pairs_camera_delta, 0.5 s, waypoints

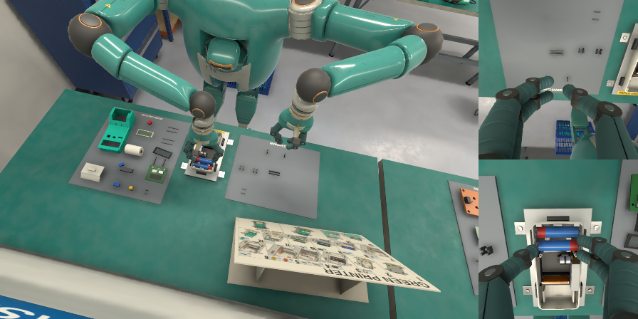R -122 -7 792, -11 57 81, -98 -19 0, 53, tips 0 -36 146, 12 33 146, -12 33 146. L 142 -55 709, -8 45 89, -98 -22 2, 12, tips 0 15 146, 12 -14 147, -12 -14 147. Base. Camera 761, 8 -46 -89

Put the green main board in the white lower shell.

R: position x=+2 y=-9 z=-19 rotation rx=+0.0 ry=-0.1 rz=+0.0 grip=-2 thumb thumb_x=+0 thumb_y=+2 thumb_z=+0 index index_x=+0 index_y=+0 index_z=+0 middle middle_x=+0 middle_y=-1 middle_z=+0 | L: position x=+0 y=+0 z=+0 grip=+1 thumb thumb_x=+0 thumb_y=+0 thumb_z=+0 index index_x=+0 index_y=+0 index_z=+0 middle middle_x=+0 middle_y=+1 middle_z=+0 | base forward=+0 left=+0 turn_left=+0.0
